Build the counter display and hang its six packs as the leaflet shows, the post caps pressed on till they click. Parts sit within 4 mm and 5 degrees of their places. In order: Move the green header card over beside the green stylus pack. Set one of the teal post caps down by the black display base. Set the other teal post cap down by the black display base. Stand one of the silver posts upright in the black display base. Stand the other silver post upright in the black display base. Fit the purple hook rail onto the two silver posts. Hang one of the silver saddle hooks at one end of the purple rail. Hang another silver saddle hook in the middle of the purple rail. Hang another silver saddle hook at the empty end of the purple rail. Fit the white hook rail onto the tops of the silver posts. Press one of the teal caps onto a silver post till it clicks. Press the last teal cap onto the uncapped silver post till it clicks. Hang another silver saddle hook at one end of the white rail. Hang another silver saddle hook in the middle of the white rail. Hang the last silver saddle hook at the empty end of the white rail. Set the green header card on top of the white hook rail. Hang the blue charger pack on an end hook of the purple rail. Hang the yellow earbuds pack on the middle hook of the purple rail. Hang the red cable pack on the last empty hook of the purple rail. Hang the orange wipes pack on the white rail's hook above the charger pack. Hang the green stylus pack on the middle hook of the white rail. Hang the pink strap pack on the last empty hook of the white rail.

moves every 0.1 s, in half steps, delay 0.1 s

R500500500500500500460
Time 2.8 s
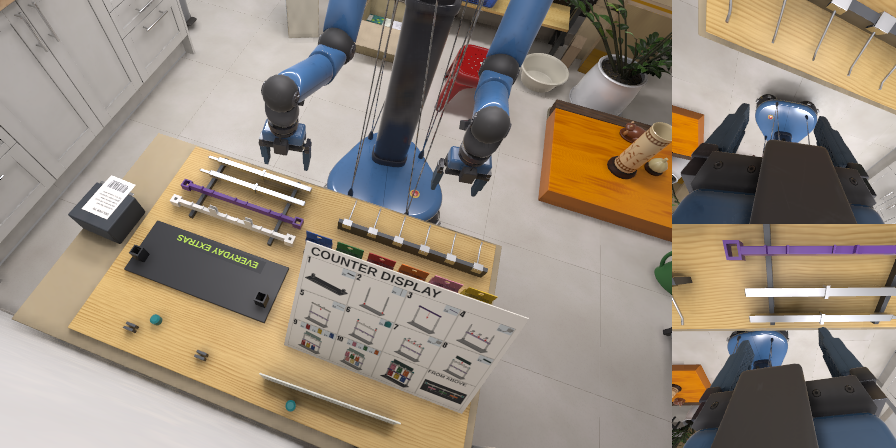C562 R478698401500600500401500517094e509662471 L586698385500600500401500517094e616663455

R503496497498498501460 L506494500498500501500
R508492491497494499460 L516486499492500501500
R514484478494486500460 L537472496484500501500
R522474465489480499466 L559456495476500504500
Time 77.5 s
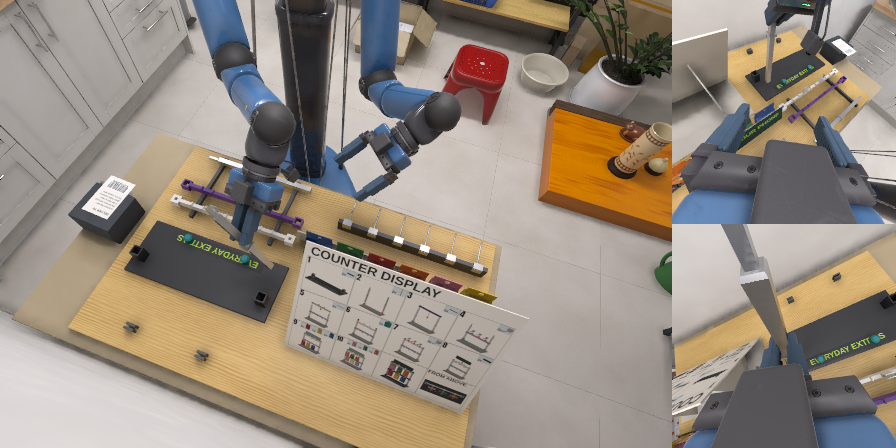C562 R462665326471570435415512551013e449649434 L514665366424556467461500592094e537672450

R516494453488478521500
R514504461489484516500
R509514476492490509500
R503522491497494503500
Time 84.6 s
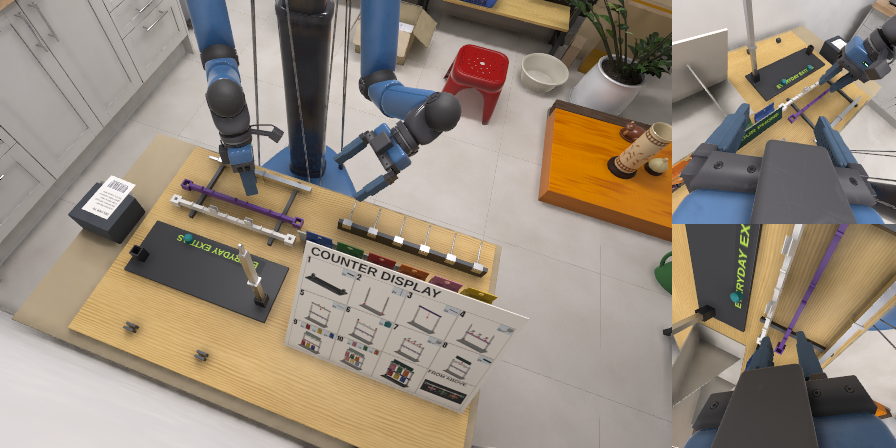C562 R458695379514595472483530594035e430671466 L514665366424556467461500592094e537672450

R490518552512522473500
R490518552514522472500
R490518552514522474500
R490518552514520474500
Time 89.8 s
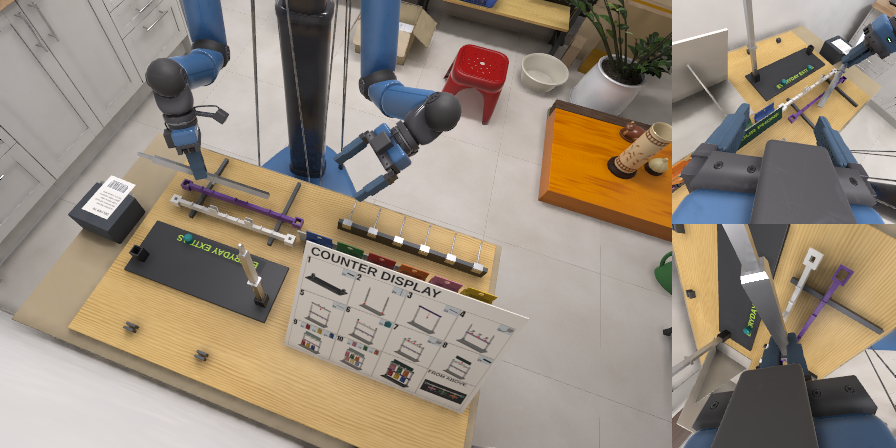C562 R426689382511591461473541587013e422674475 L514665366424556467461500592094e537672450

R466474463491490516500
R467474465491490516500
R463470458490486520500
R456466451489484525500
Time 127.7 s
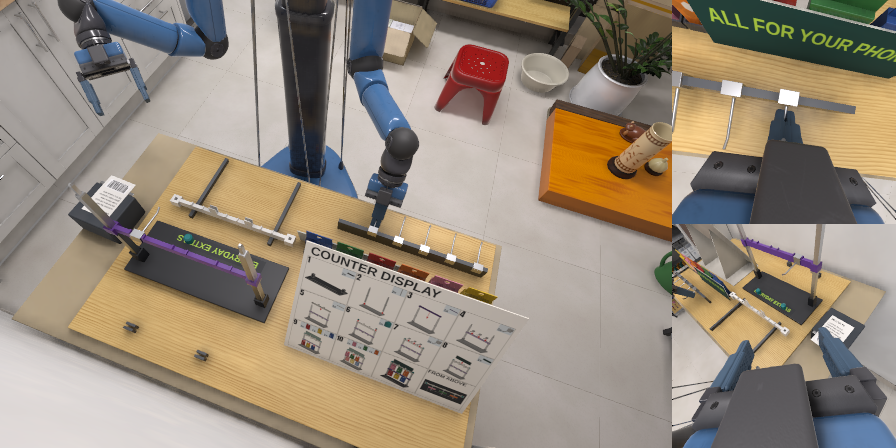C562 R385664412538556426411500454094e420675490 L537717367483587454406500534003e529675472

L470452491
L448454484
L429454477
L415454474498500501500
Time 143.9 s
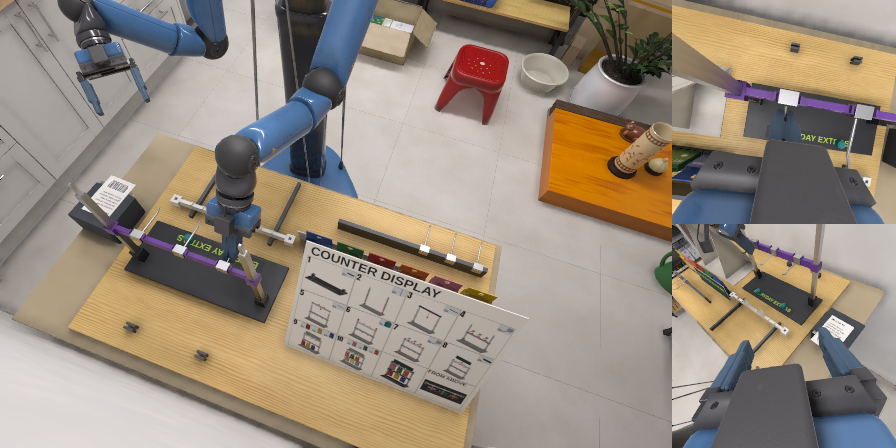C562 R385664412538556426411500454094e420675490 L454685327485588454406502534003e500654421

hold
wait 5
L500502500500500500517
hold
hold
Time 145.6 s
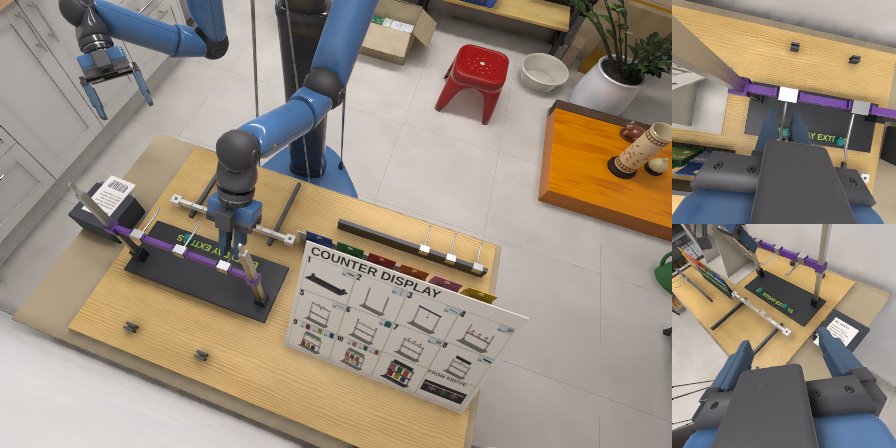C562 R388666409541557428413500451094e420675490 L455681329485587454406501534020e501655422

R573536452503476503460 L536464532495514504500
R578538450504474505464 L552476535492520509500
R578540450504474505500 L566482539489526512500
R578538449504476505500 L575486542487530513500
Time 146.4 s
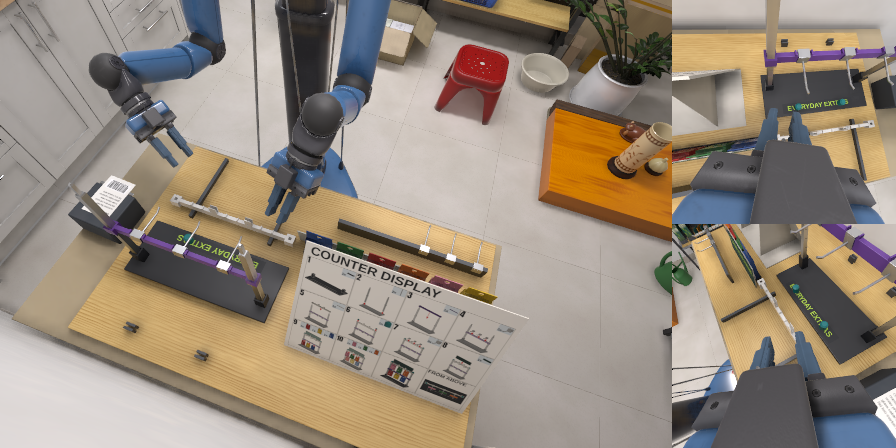C562 R420683387559564451437499422032e418675482 L479670345458577452422496562020e520668439

R573538448504474505500 L576488544487532513540
R575540447504474505500 L577486546485530513540
R574538450504476505500 L577486546485530513540
R564540457503480503500 L572488545487530513540
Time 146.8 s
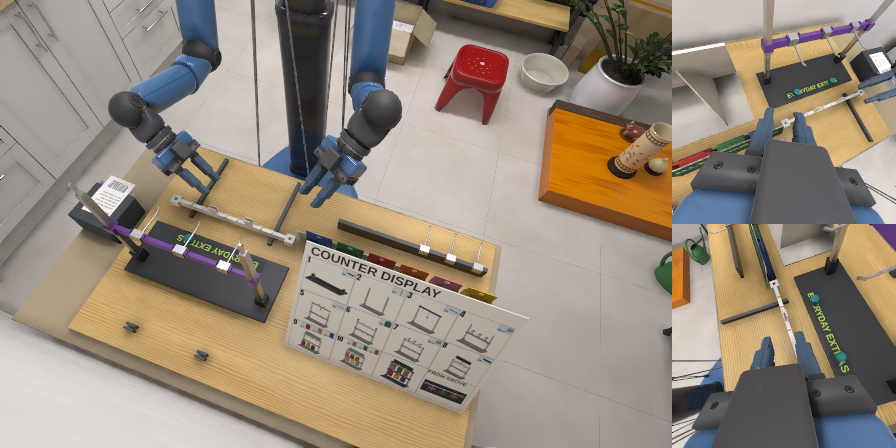C562 R437692375566567466454500411032e417672470 L496667355440567457439497579036e530672448

R548544467501484504500 L567490541489528512540
R529542480501490502500 L553492533492524509534
R511532490500496500500 L535494524496516506500
R501522497 L519496513497508503500
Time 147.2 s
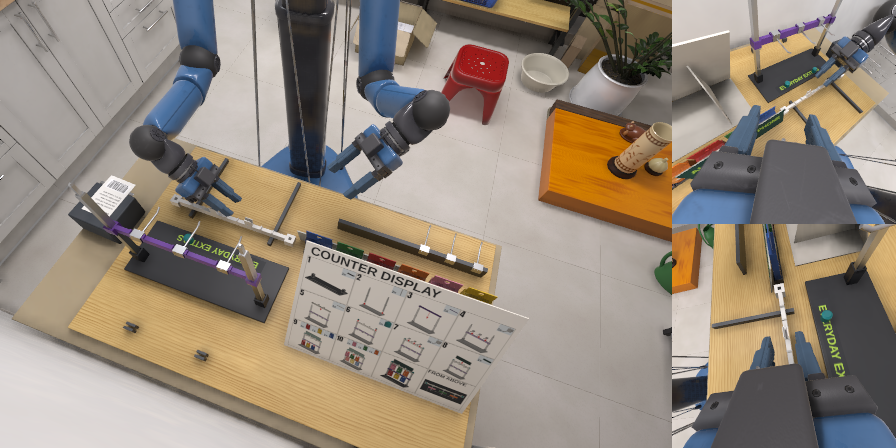C562 R448702367568569476466501406032e419670460 L511665364426557465457500590072e536672450

hold
hold
L500500500
hold
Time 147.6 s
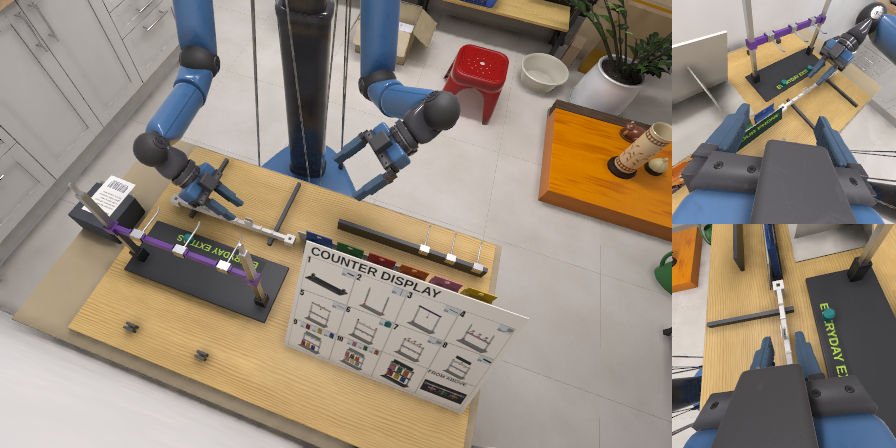C562 R448704367568569476466501406032e419669460 L513664366424556467461501592093e537672450

hold
R498510501
R498520501
R498528501
R500534500
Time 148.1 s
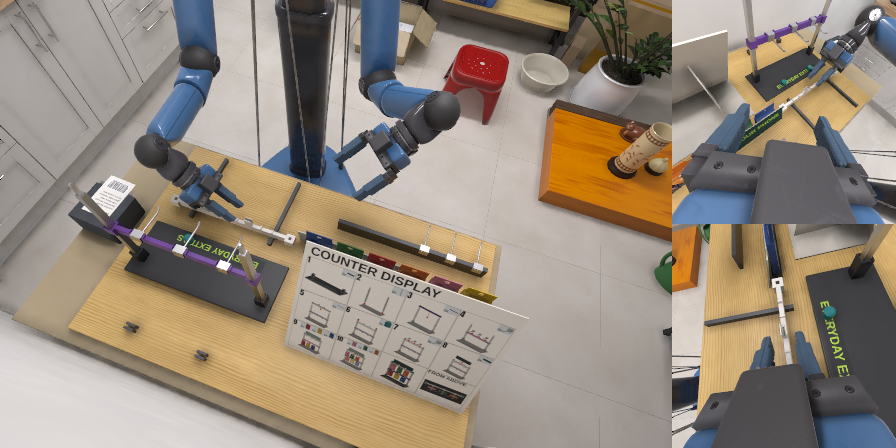C562 R448707367568569476466501406032e419670460 L513664366424556467461500592093e537672450

R501538502
R501538502
R500532500
R500522500
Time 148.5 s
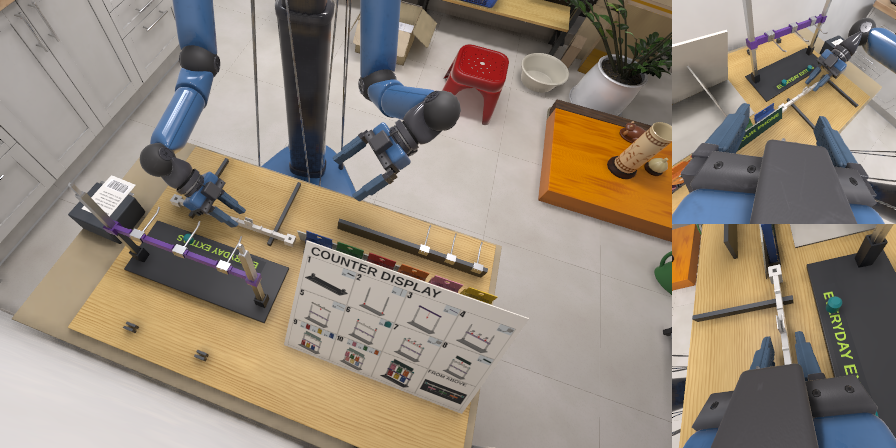C562 R448715367568569476466501406032e419670460 L513664365424556467460500592093e537672450

R500510500
hold
hold
R498500501500500500468
hold
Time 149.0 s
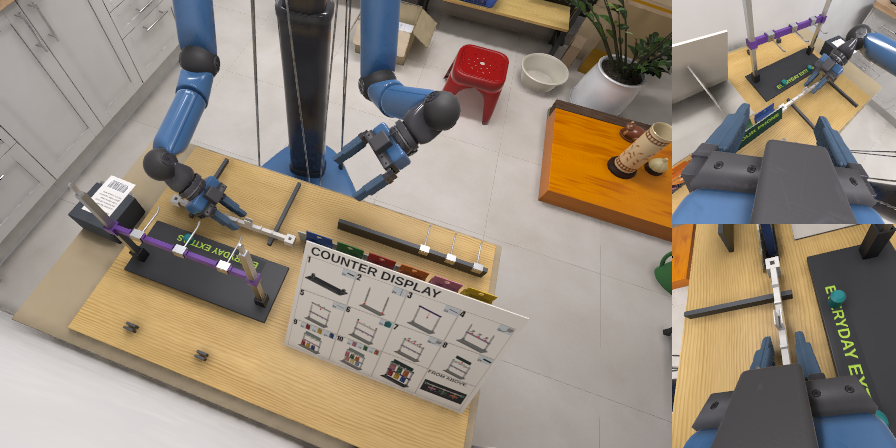C562 R448718367568569476466501406032e419669460 L513664366424556467460500592093e537672450

hold
hold
hold
hold
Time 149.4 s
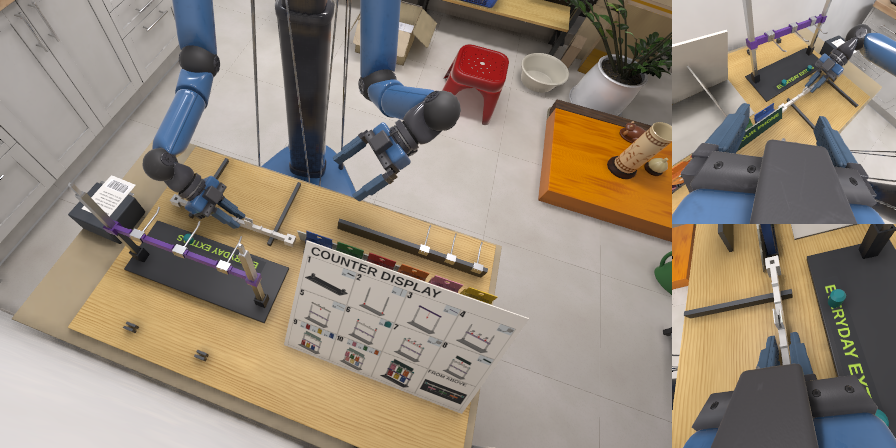C562 R448718367568569476466501406013e419669460 L513664365424556467460500592093e537672450

hold
hold
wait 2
R502488499
R502474499
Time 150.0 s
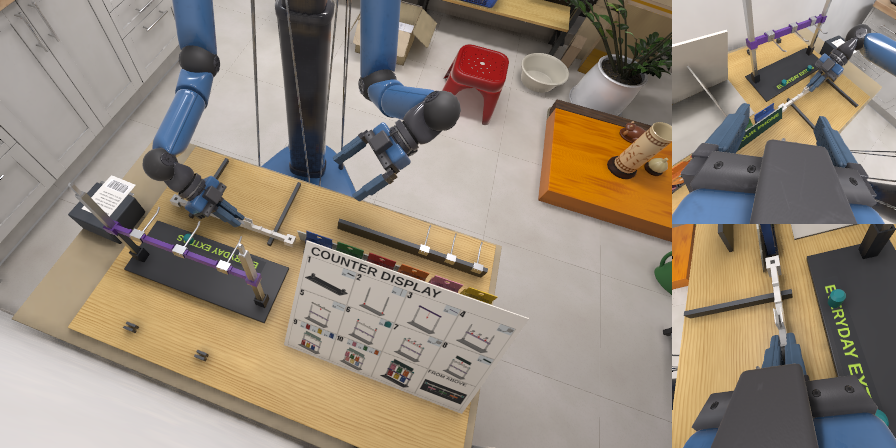C562 R448718367568569476466501406009e419669460 L513664365424556467460500592093e537672450

R500460500
R499450498
R498446494
R496444489
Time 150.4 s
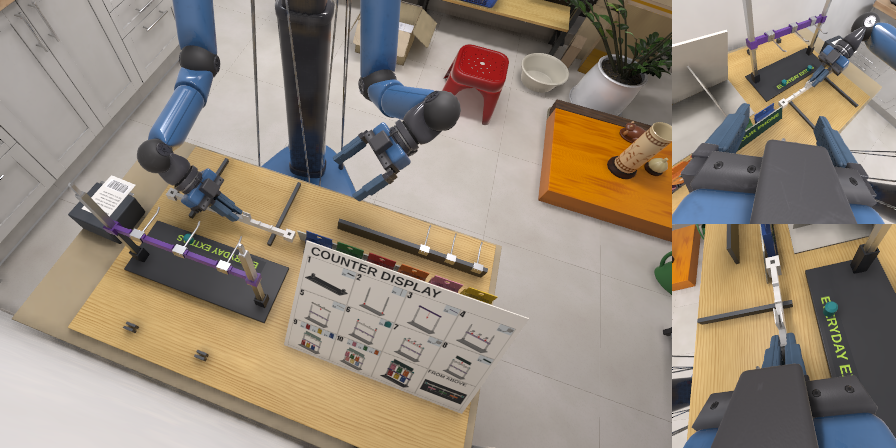C562 R448709366568569476466501406009e419670460 L513664366424556467461500592093e537672450

R492432477
R490420465
R488414458
R487410454
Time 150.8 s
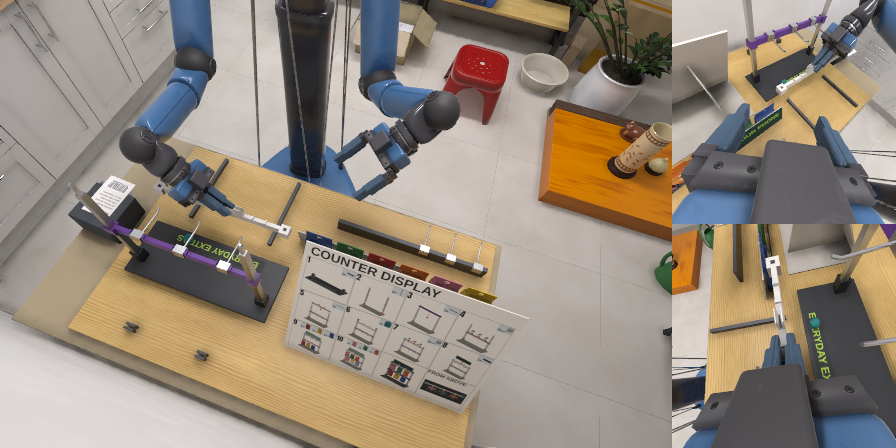C562 R446693361568569476466501406009e418667454 L513664366424556467460500592093e537672450

R487408454498500501500
R487410456
R487420460498500501500
R489434466
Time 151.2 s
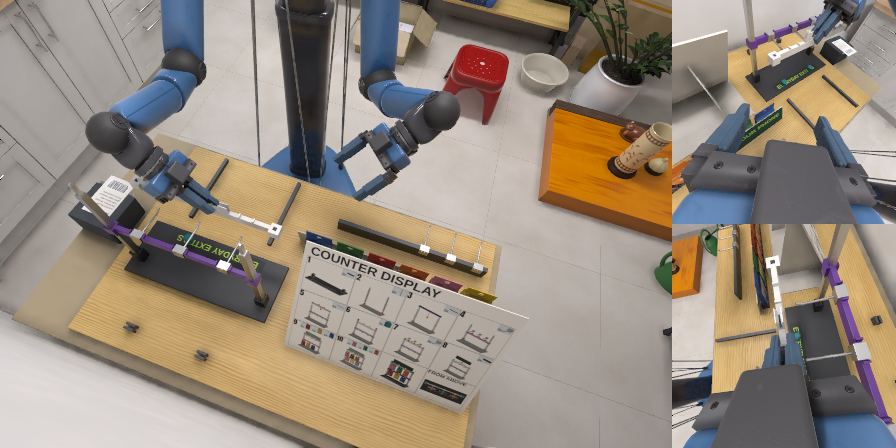C562 R443673351568569475466500406009e415660441 L513664365424556467460500592093e537672450

R492448475
R492454477
R490444472498500501500
R488430464
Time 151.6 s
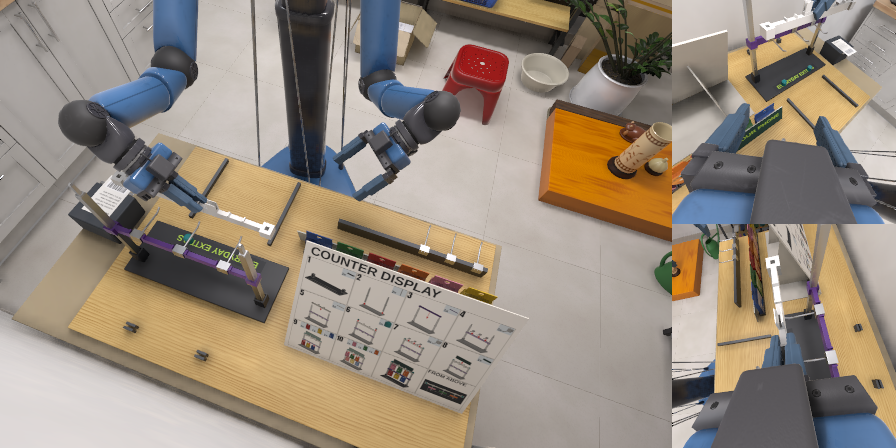C562 R441662345567570475466499406009e413653433 L513664365424556467460500592093e537672450

R483418457
R481414451
R481418451
R483428455
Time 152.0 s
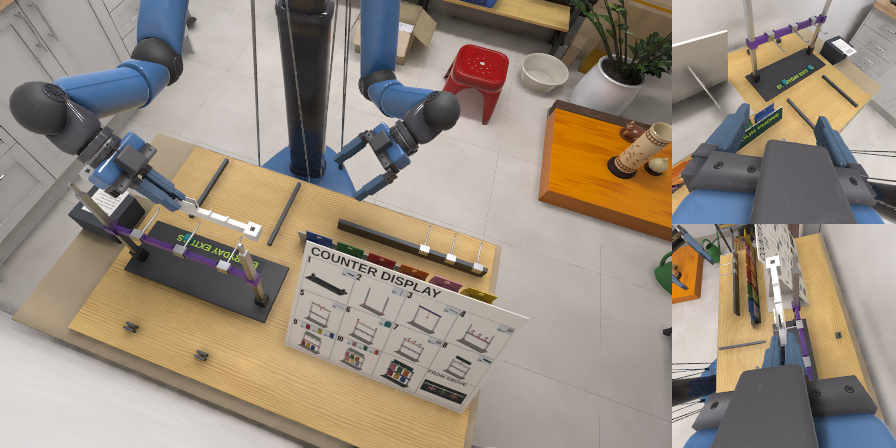C562 R437644334567570475466499406009e410640421 L513664365424556467460500592093e537672450

R483448463502500499500
R489472472
R493498485
R496514495
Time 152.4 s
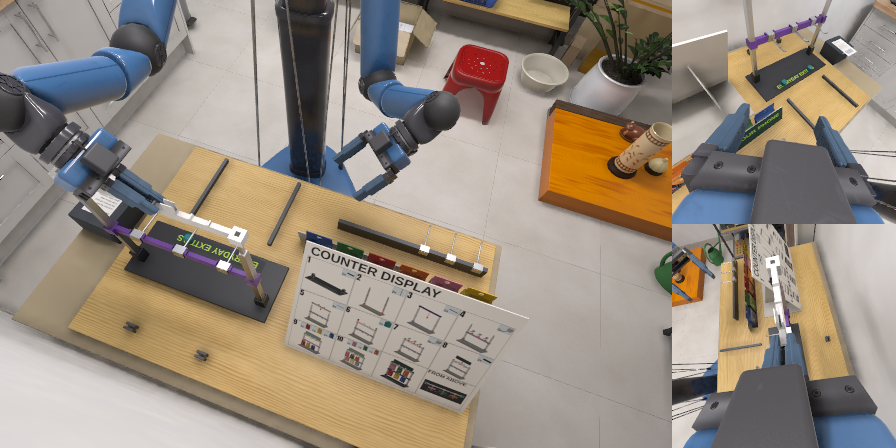C562 R434635327568570476466500406009e408627413 L513664365424556467460500592093e537672450

R499512498
hold
hold
hold
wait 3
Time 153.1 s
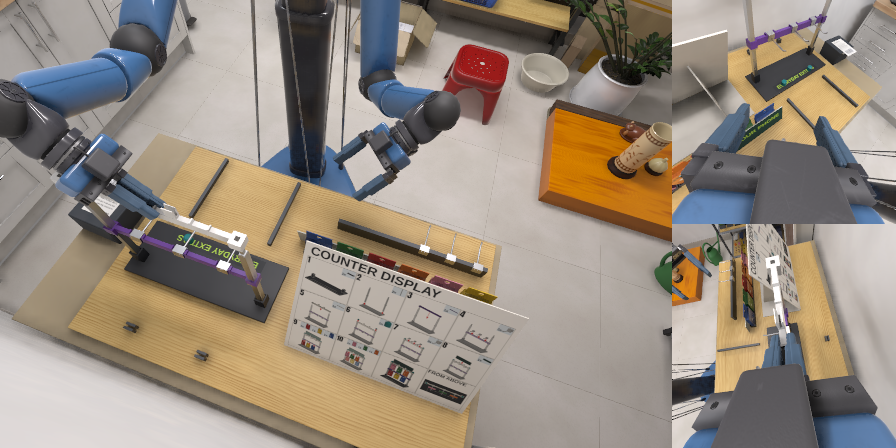C562 R433637327567570475466500406009e408627413 L513664365424556467460500592093e537672450

R501500502
R501504502
R501508502
R501510502
R501510502
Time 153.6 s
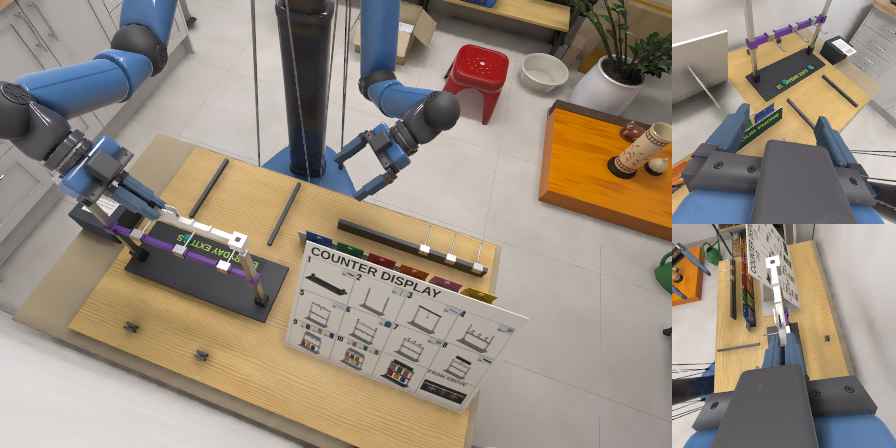C562 R434638327568570475466500406009e408628414 L513664365424556467460500592093e537672450

R501508502
R499508503
R498508501
R500510500499500498500
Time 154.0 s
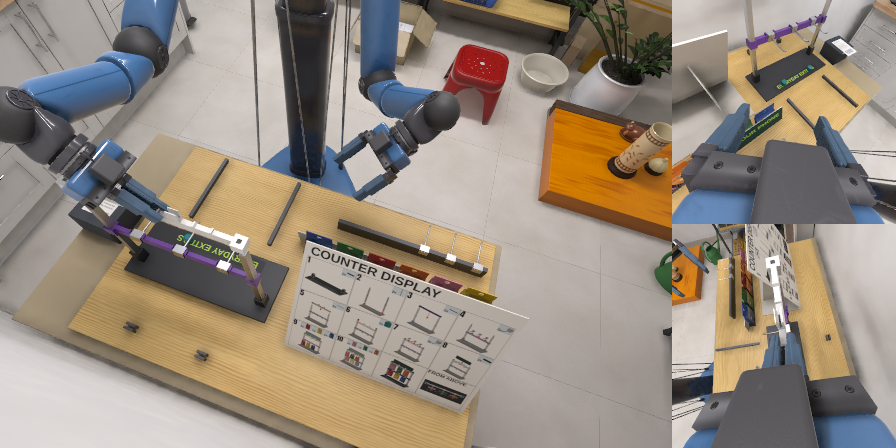C562 R433641327567570475466500406009e408629414 L513664365424556467460500592093e537672450

R500510500
R500510500
R500508500
R501510502
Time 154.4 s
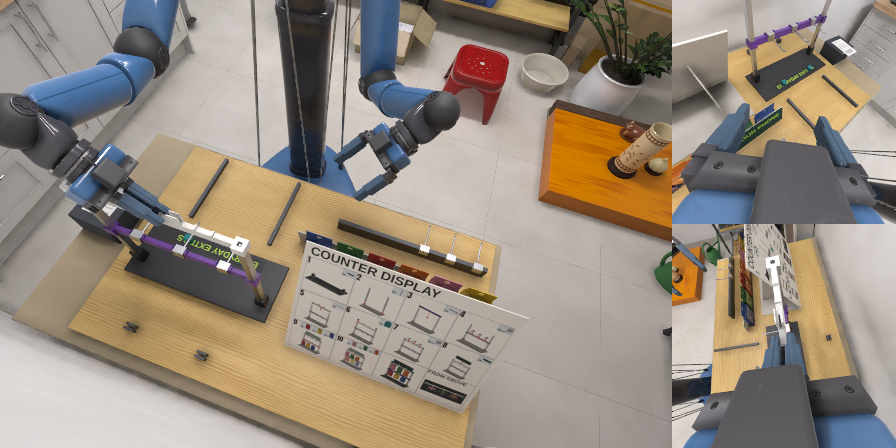C562 R434643327568569475466500406009e408630415 L513664365424556467460500592093e537672450

R501510502
R501508502
R500506500
R500506500
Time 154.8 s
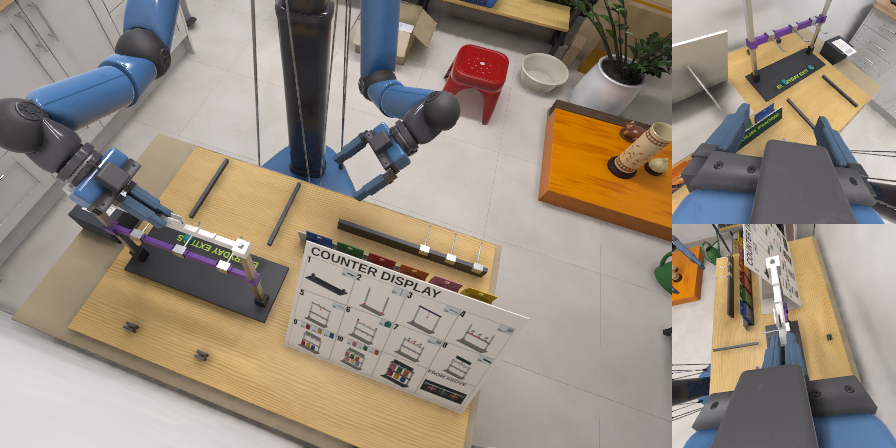C562 R434645327568569475466500406009e408631415 L513664365424556467460500592093e537672450

R500506500
R501504502
R499504503
hold
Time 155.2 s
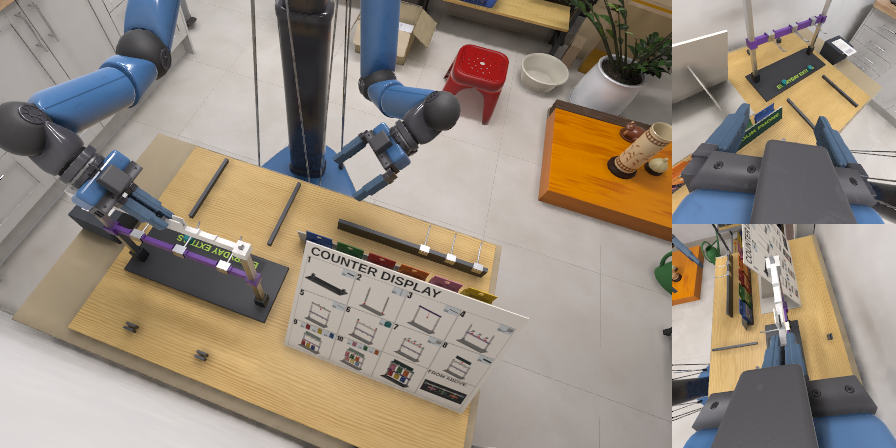C562 R434647327568569475466500406009e408632416 L513664365424556467460500592093e537672450

R500502500
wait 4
R500500500
hold
hold
hold
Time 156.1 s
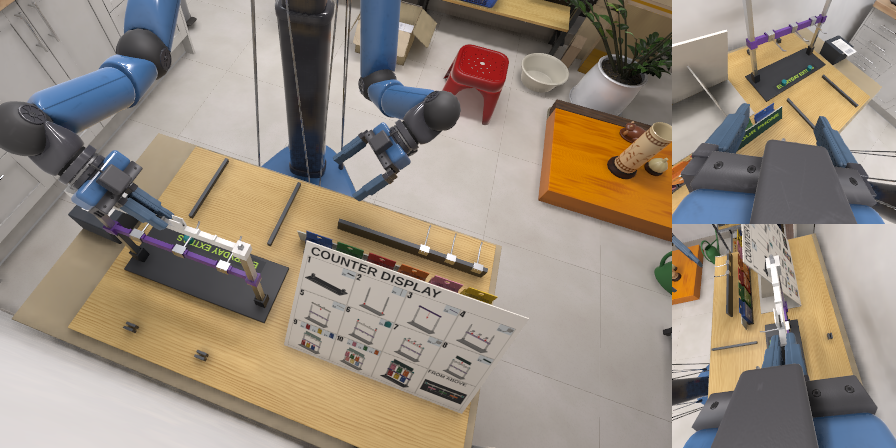C562 R433647327568569475466500406009e408632416 L513664366424556467460500592093e537672450

hold
hold
hold
hold
R500500500500500500519
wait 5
